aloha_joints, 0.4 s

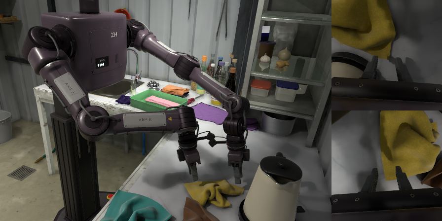R joints 48 7 -60 67 -73 -53 82, 531 26 49, 23 6 -97, 66 -74 11, 38. L joints 67 8 -73 31 -59 -23 -70, 681 111 49, 26 -6 -96, -15 98 -10, 38. Torso joints 781. Camera 836 -714 676, -47 78 -42, 85 53 5
[1.170, 0.133, -1.277, 0.545, -1.038, -0.404, -1.217, 0.35, 0.846, 0.117, -1.043, 1.167, -1.274, -0.926, 1.438, 0.34, 0.781]

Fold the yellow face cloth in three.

[1.165, 0.048, -1.291, 0.376, -0.977, -0.355, -1.299, 0.35, 0.826, 0.130, -1.068, 1.147, -1.207, -0.904, 1.384, 0.34, 0.781]
